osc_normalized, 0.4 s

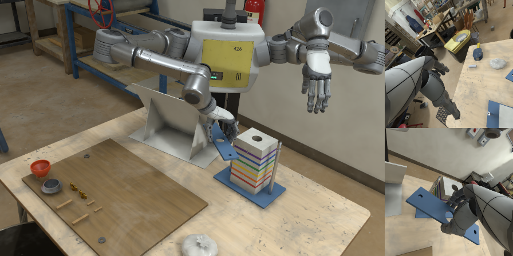R 527 -51 245, 1 0 -100, -27 96 0, 48, tips 13 19 134, 25 83 135, 7 83 135, -11 83 131. L 621 193 463, 0 0 -100, -100 0 0, 104, tips 9 10 133, 25 -112 135, 6 -113 135, -11 -113 131. Base. Camera 1613 -204 953, -85 4 -52, 2 100 6

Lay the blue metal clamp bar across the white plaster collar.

[-0.191, 0.601, 0.200, 0.005, 0.008, 0.606, 0.36, 0.000, 0.000, 0.000, 0.000, 0.000, 0.000, 0.000, 0.000, 0.000, 0.000, 0.000, 0.000, 0.000, 0.006, -0.001, 0.000, 0.000, 0.000, -1.00, 0.000, 0.000, 0.000, 0.000, 0.000, 0.000, 0.000, 0.000, 0.000, 0.000, 0.000, 0.000, 0.000, 0.000, 0.000]
